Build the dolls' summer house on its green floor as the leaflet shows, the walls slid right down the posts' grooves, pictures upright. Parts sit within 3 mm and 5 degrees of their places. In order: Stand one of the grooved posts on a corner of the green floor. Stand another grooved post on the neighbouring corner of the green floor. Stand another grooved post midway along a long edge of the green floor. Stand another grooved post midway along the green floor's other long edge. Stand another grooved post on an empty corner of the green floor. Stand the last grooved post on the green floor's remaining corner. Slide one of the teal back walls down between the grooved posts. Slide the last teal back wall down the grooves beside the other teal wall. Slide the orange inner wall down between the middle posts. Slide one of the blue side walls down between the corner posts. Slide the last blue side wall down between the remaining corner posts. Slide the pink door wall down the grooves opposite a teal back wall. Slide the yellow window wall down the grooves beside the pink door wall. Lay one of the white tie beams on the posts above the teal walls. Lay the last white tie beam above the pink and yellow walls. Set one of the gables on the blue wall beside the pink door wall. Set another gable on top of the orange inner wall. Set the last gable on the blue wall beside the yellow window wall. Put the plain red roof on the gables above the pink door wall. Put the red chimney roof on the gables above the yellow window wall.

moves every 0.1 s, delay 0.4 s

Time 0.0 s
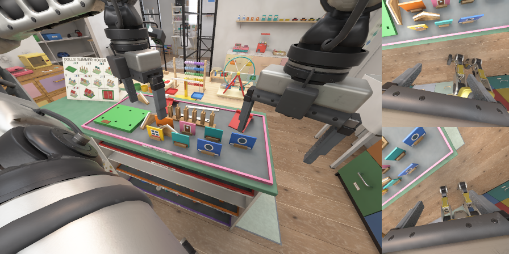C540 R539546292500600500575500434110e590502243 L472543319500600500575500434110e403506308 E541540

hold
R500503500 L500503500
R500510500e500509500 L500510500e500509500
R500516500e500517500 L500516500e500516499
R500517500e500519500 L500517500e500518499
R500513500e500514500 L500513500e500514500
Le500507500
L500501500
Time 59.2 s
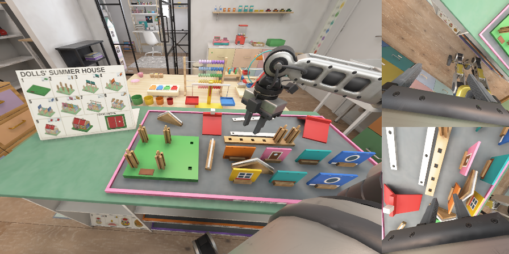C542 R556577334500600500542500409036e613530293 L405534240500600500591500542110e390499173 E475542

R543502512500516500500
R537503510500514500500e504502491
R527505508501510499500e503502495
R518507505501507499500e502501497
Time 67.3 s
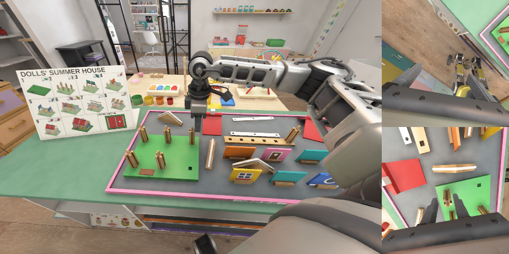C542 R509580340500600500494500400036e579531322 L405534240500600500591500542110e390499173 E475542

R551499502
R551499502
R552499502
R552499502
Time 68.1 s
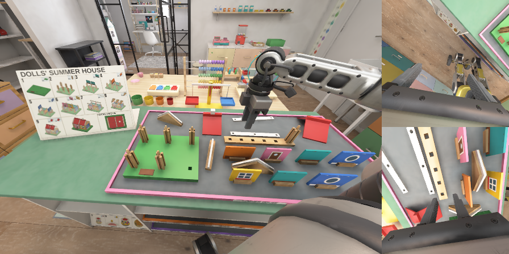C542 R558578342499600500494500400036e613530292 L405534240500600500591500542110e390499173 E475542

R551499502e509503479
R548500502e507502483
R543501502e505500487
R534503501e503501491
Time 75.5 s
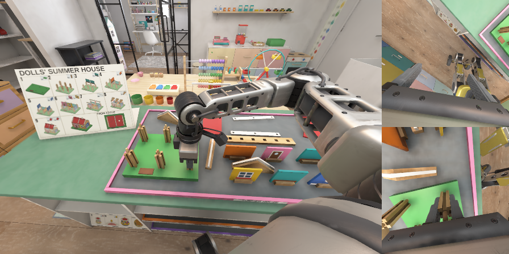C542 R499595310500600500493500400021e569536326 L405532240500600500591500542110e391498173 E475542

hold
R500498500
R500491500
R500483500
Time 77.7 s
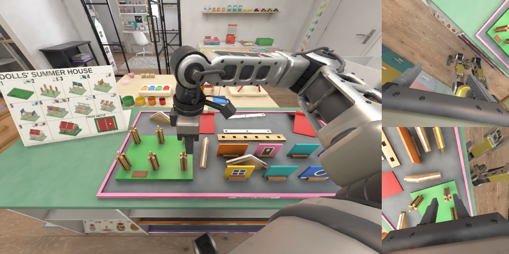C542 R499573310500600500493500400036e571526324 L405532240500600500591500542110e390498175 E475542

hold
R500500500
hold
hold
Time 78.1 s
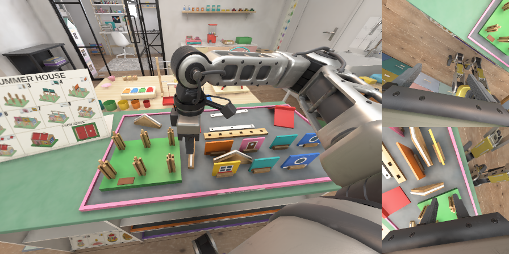C542 R499573310500600500493500400036e569526326 L405532240500600500591500542110e391498172 E475542

hold
R509502500500499500494
R519503500
R529505500500498500500
R537506500500497500500
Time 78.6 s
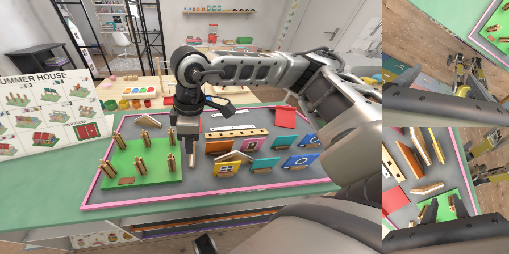C542 R499573310500600500493500400036e569526326 L405532240500600500591500542110e391498173 E475542

R542507500500496500500
R544507500500496500500
R544508500500496500500
R545508500500496499500
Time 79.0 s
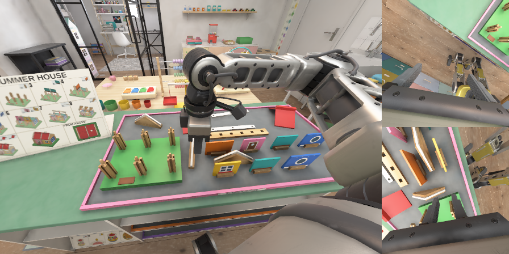C542 R507574310500600500495500400030e577527323 L405532240500600500591500542110e391498173 E475542

R545507500500497499500
R545507500500497500500
R545508500500496500500
R544508500500496499500
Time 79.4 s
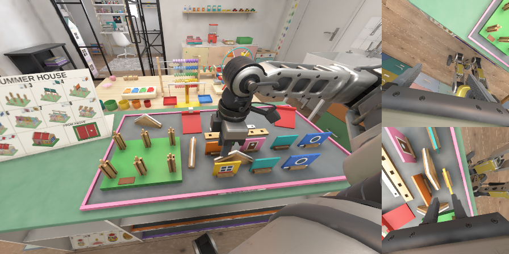C542 R529578310500600500502500400030e603530305 L405532240500600500591500542110e391498173 E475542

R540508500500497499500
R534508500500497500500e514500460
R524508500e508502472
R515509500500499500500
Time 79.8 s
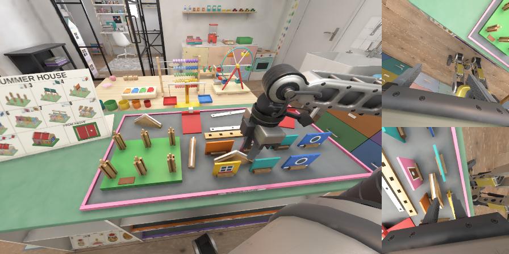C542 R546581310499600500507500400030e615530288 L405532240500600500591500542110e391498173 E475542

R507513500
R502518500
R500524500
R500527501
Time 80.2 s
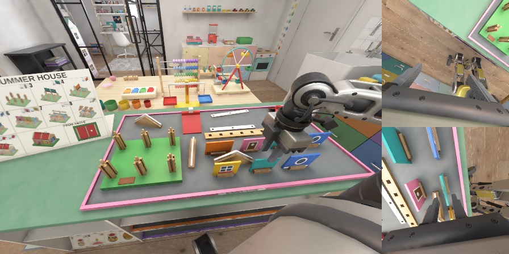C542 R562585310499600500511500401030e622530269 L405532240500600500591500542110e391498173 E475542

R500522500
R500514499
R500507500
hold
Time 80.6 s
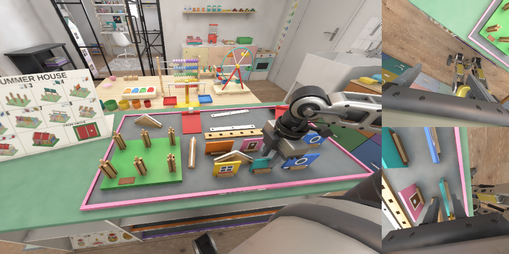C542 R563594310500600500511500401030e622529270 L405533240500600500591500542110e391498173 E475542

hold
hold
hold
R500500500500500500470
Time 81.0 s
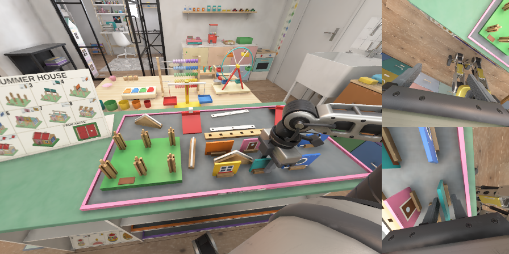C542 R563600310500600500511500401030e622529271 L405533240500600500591500542110e391498173 E475542

hold
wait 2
R500498500
R500490500
R500482500
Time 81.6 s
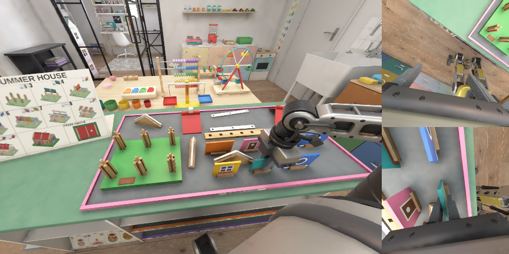C542 R563600310500600500511500401005e622529271 L405533240500600500591500542110e391498173 E475542

R500475500
R500472500
R500475500e500505499
R500480500
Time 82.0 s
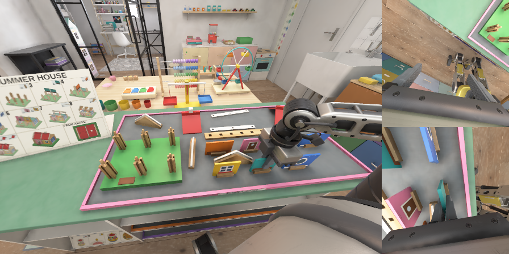C542 R563598310500600500511500401005e622529270 L405532240500600500591500542110e391498173 E475542

R500489500
hold
R500500500
hold
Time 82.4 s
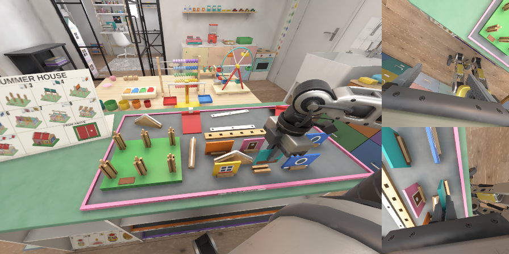C542 R563587310500600500511500401005e622530268 L405532240500600500591500542110e391498173 E475542

R499499500
R492494502
R484487503
R476481505
R467478507
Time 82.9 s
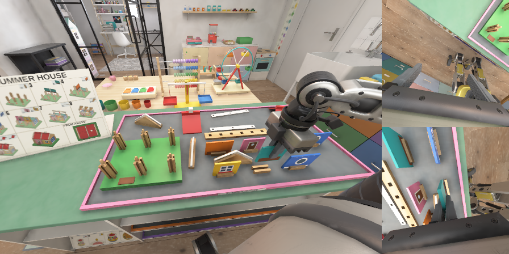C542 R563584310500600500511500401005e622530268 L405532240500600500591500542110e391498173 E475542

R459482509
R454488509
R451492509
R451494510
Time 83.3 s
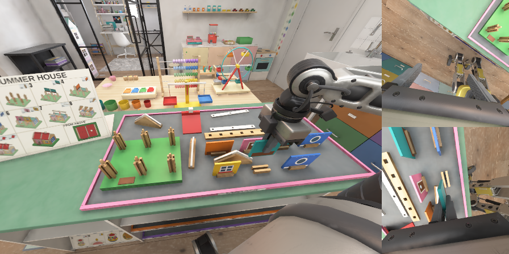C542 R552576312500600500511500401005e618530283 L405532240500600500591500542110e391498173 E475542

R451495510e457495542
R450495510e454493537
R450495510e452495532
R451495510e453495526
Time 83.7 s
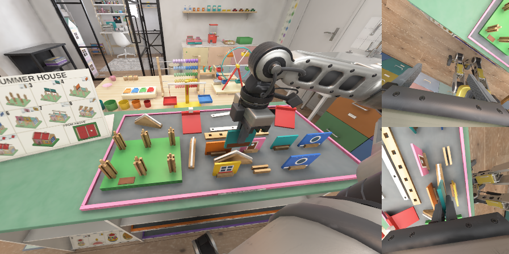C542 R531571316501600499511499401005e601529307 L405532240500600500591500542110e391498173 E475542

R451496509
R451495509
R451495510
R451495510
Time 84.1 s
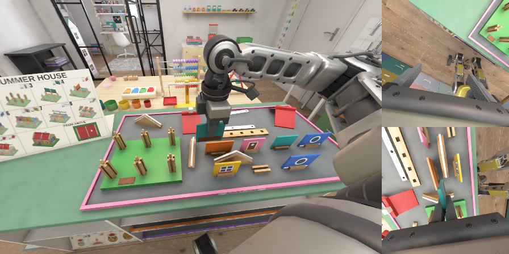C542 R512570320501600499511499401005e585527319 L405533240500600500591500542110e391498173 E475542

R451495510
R451495510
R451495511
R451495511501501501500
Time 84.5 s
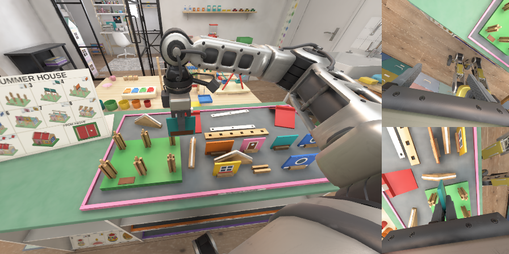C542 R487567325501600499511499401005e558525328 L405532240500600500591500542110e391498173 E475542

R451496510
R452498510
R458503510
R466508509
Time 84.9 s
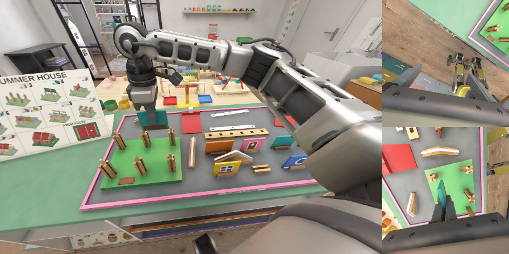C542 R468565329501600499511499401005e541523328 L405532240500600500591500542110e391498173 E475542

R479512506
R490513503
R497509502
hold
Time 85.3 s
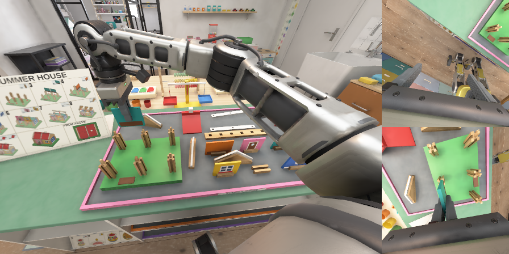C542 R448565333500600500510500401005e520521322 L405532240500600500591500542110e391498173 E475542

hold
hold
R500507500
R500513500
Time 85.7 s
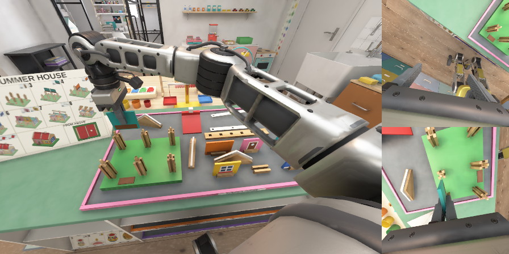C542 R444570334500600500510500401005e514524319 L405532240500600500591500542110e391498173 E475542

R500513500
R500510500
R500506500
hold
hold
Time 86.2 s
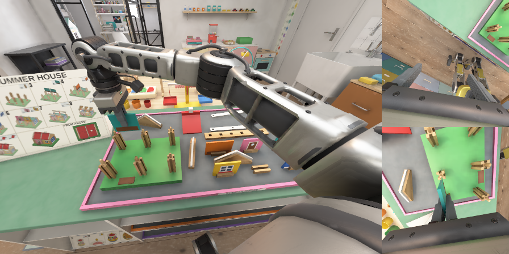C542 R444573334500600500510500401005e514526320 L405532240500600500591500542110e391498173 E475542

R500503500
R500506500
R500505500
hold
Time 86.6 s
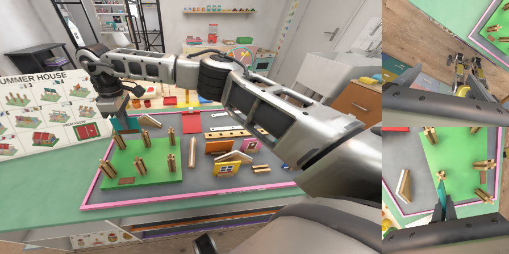C542 R444575334500600500510500401005e514527320 L405532240500600500591500542110e391498173 E475542

hold
R500505500
R500512500
R500520500
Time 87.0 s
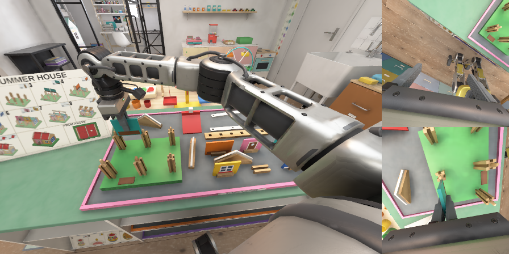C542 R444577334500600500510500401005e514527320 L405532240500600500591500542110e391498173 E475542

R500525500
R500527500
R500525500
R500518500
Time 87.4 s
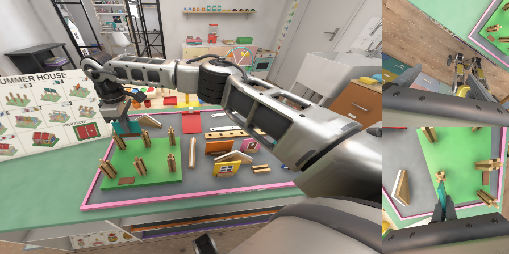C542 R444582334500600500510500401005e514530320 L405532240500600500591500542110e391498173 E475542

R500511500
R500507500
R500504500
hold
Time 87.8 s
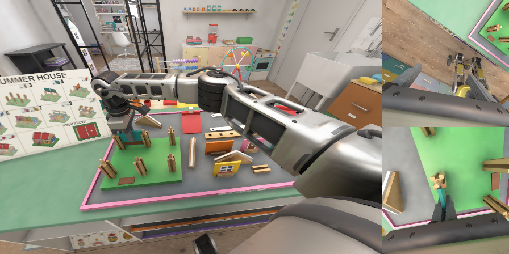C542 R444592334500600500510500401005e515535320 L405532240500600500591500542110e391498173 E475542

hold
R500501500500500501515
hold
hold
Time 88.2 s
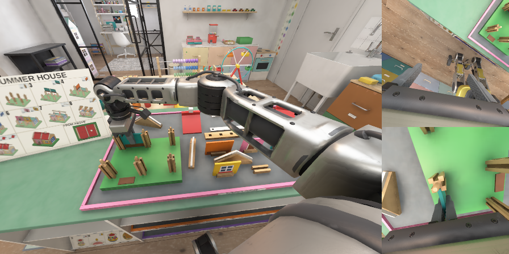C542 R444595334500600500510500401005e514536320 L405532240500600500591500542110e391498173 E475542

hold
R500494500
R500484500
R501472500500500500510
R504463500
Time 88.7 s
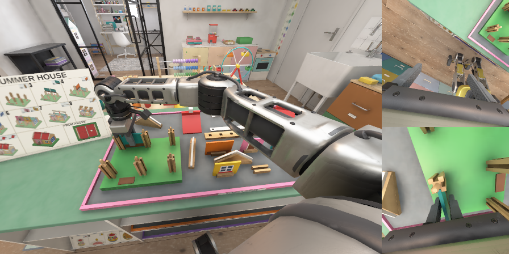C542 R444595334499600500510500401020e515537320 L405532240500600500591500542110e391498173 E475542

R514462501
R531469501
R543480501
R550491501499500499500
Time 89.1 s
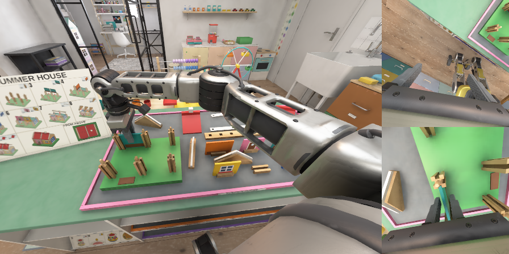C542 R444588334499600500510500401030e515533321 L405532240500600500591500542110e391498173 E475542

R552498501
R552500500
R553501500
R553502501
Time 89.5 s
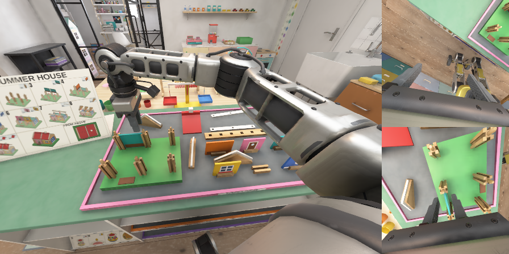C542 R458574334499600501510501401030e533527327 L405532240500600500591500542110e391498173 E475542

R552503501
R552505501
R552506501
R552505501
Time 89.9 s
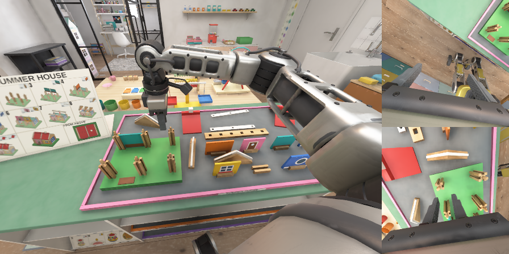C542 R479574334499600500510500401030e551527328 L405532240500600500591500542110e391498173 E475542

R552505501e546499479
R552505501
R552504501
R552505500
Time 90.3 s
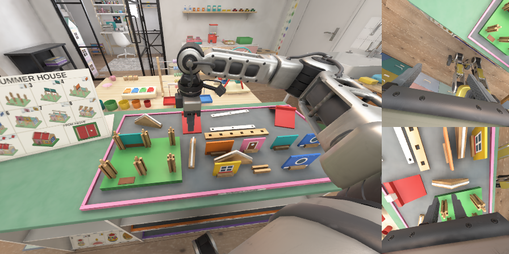C542 R502575335499600500510500401030e574529324 L405532240500600500591500542110e391498173 E475542

R552505501
R552504501
R551504501500500499500
R551505501
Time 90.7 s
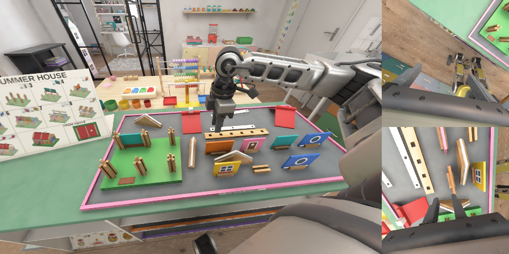C542 R528578335499600500510500401030e599530309 L405532240500600500591500542110e391498173 E475542

R552505501
R552504501
R552504501
R551505501e513500469
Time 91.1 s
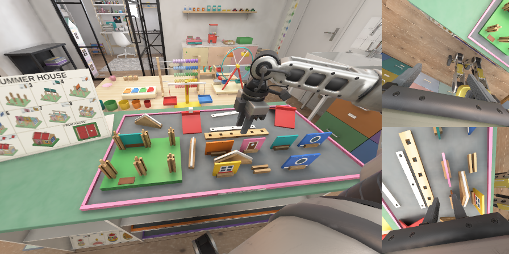C542 R551580335500600500511500401030e613531293 L405532240500600500591500542110e391498173 E475542

R548505501e509501474
R543505501e506501479
R534506501
R523507500
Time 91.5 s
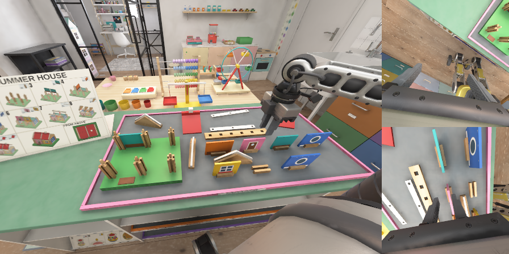C542 R572582336500600500511500401030e619530281 L405532240500600500591500542110e391498173 E475542

R513511500
R505516500
R501522500
R500527500
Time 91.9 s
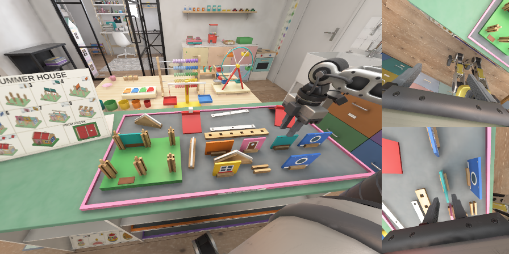C542 R592584336500600500510500401030e622530270 L405532240500600500591500542110e391498173 E475542

R500525500
R500518500
R500510500
hold
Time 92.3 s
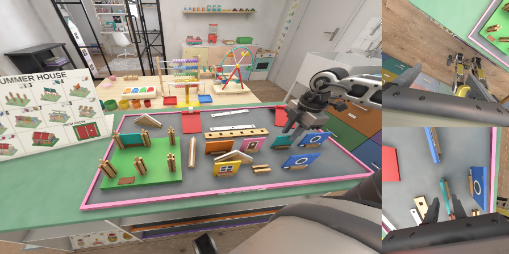C542 R594592336500600500511500401030e622529270 L405532240500600500591500542110e391498173 E475542

hold
R500500500
hold
R500500500500500500470
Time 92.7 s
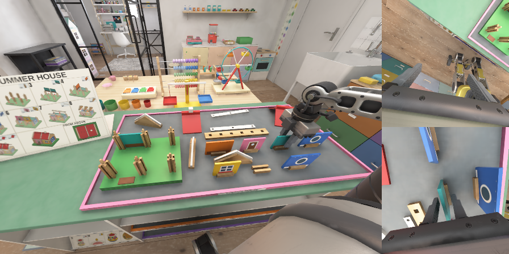C542 R594599336500600500511500401030e622529271 L405532240500600500591500542110e391498173 E475542

hold
hold
hold
R500495500
R500486500
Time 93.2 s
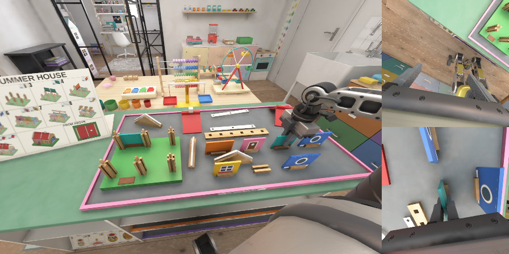C542 R594599336500600500511500401005e622529271 L405532240500600500591500542110e391498173 E475542

R499478500
R499472500e501503498
R500472500e500504499
R500477500
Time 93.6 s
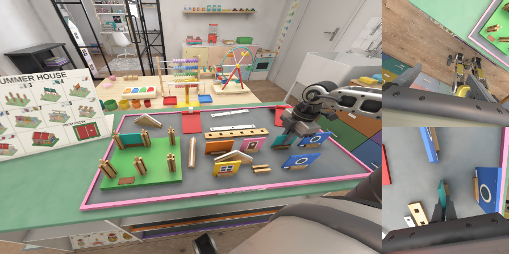C542 R594598336500600500510500401005e622529271 L405532240500600500591500542110e391498173 E475542

R500485500
hold
hold
R500500500
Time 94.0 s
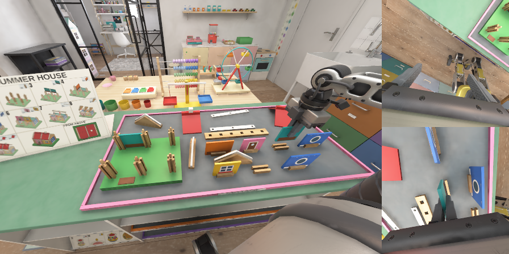C542 R594586336500600500511500401005e622530269 L405532240500600500591500542110e391498173 E475542

hold
R496496500
R490489500
R480482500
R470477500
